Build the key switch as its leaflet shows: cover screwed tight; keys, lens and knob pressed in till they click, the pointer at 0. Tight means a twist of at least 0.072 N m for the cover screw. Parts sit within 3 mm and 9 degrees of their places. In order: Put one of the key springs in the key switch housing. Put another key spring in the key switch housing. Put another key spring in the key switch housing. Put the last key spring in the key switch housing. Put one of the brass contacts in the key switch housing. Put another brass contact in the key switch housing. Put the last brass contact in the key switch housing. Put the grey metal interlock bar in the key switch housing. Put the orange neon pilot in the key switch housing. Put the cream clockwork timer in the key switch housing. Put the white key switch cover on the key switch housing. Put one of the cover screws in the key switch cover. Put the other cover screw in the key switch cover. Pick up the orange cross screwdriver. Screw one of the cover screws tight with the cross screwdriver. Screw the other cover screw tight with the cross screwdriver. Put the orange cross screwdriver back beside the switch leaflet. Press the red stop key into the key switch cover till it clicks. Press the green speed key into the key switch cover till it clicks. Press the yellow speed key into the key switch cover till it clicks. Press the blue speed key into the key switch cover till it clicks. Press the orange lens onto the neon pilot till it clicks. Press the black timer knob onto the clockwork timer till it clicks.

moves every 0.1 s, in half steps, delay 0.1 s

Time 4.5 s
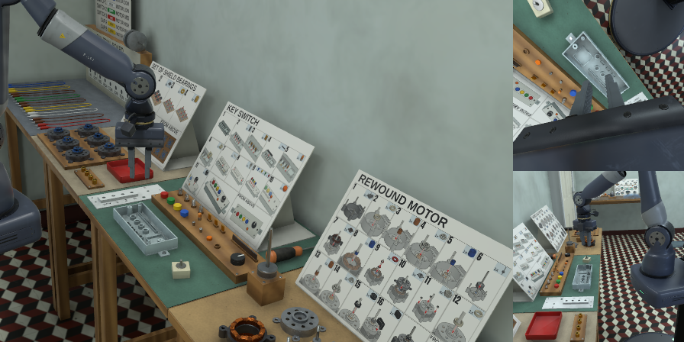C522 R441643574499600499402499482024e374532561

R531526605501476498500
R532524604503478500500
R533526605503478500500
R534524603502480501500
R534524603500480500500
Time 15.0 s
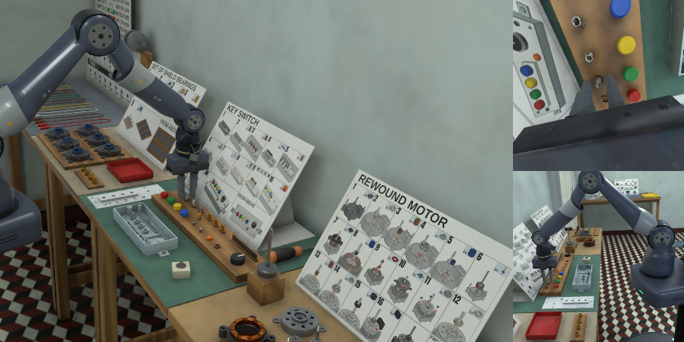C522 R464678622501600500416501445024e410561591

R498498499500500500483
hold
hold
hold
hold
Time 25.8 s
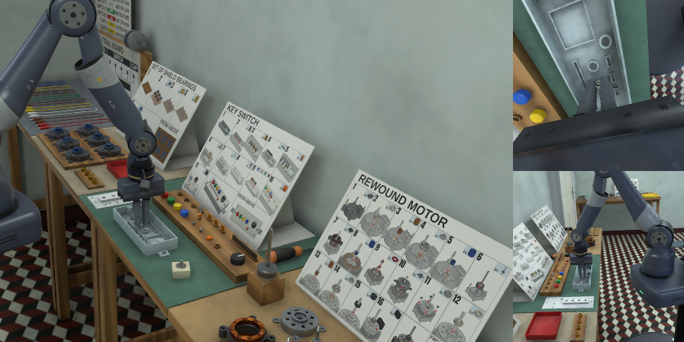C522 R438683586501600500416501445009e402548574

hold
R498498499
R498492499
R498482499
R502466501
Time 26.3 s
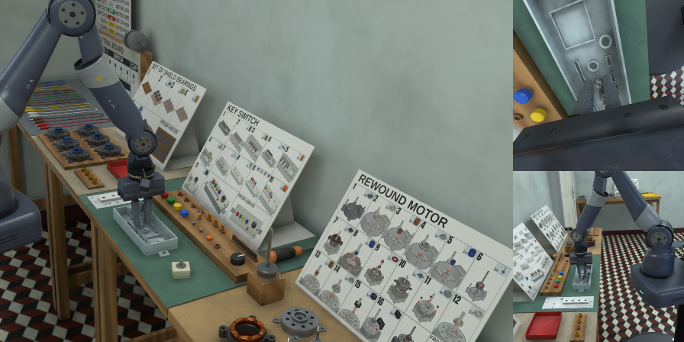C522 R439681586501600500416501445018e402548574

R508446503
R523446512500500500506
R545462523
R567480533
R583492542
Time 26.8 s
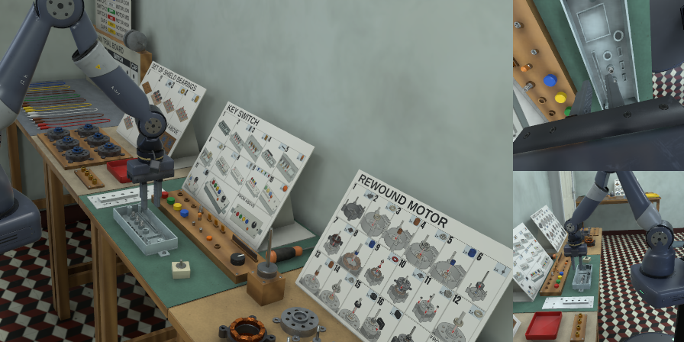C522 R446670589501600500416501445024e397544573

R591498548
R593500549
R585502543
R572506537
R553510526
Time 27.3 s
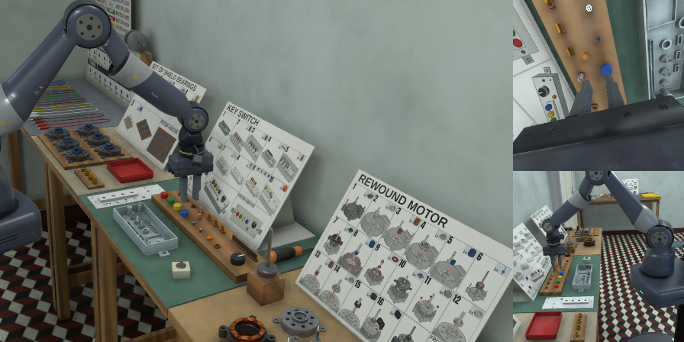C522 R470670601500600499416500445024e409555579

R527516514
R509516504
hold
hold
hold
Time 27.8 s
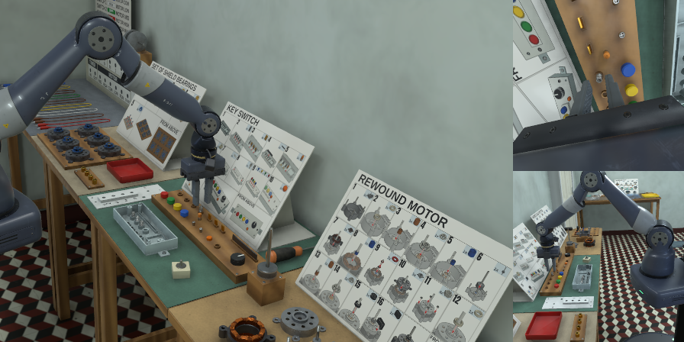C522 R476673604501600500416500445024e414561581

R497508500
R497516500
R498520499
R498518499
R498510499
hold
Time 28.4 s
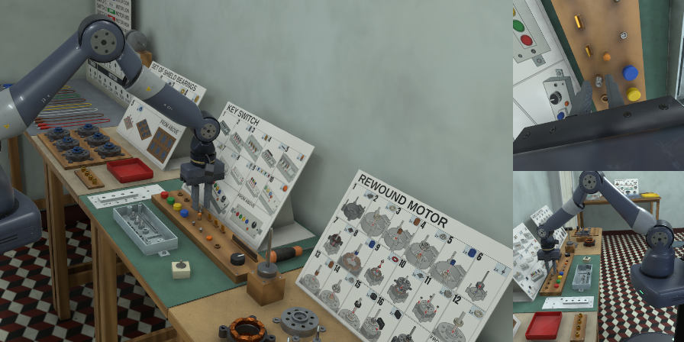C522 R476677604501600500416500445024e416563582

R498498499500500500483
hold
hold
hold
hold
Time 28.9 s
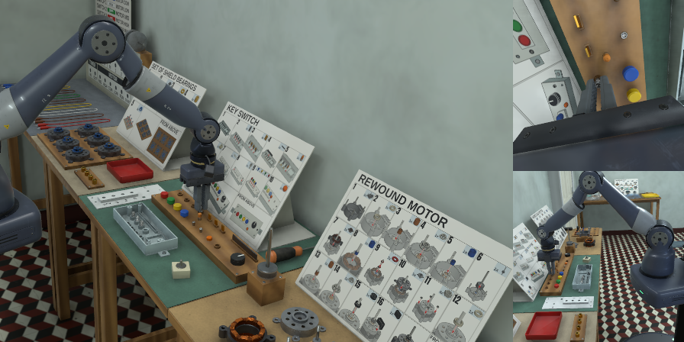C522 R476678604501600500416500445010e416563582

hold
R498496499500500500497
R498488499
R498476499
R493460495
R485454490
R467466474
